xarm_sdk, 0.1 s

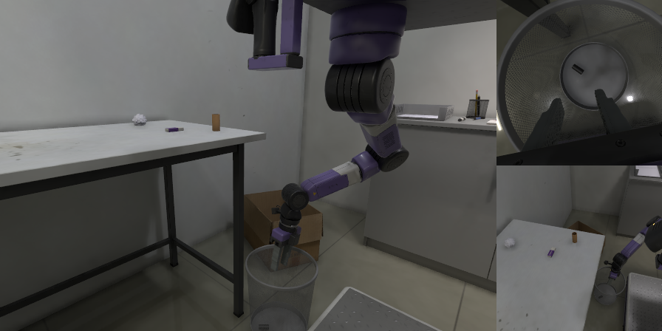R 549 -56 292, 12 10 -99, -4 -99 -11, 45. Camera 55 645 882, 66 -71 -26, -73 -68 1
arm.set_servo_cartesian([548.7, -56.5, 292.1, -173.8, -6.6, -2.8])
arm.set_gripper_position(351)

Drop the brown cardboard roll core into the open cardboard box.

arm.set_servo_cartesian([548.7, -56.5, 291.9, -173.9, -6.6, -2.8])
